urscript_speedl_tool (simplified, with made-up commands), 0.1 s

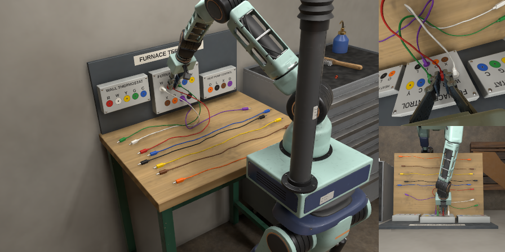R -107 617 1498, -30 82 49, -85 0 -52, 11. Base. Camera 785, -3 48 88, 100 6 0

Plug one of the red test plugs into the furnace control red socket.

speedl(in_tool([0.000, 0.000, 0.000, 0.00, -0.03, 0.00]), a=5)
rq_move(216)
set_base([0.000, 0.000, 0.00])
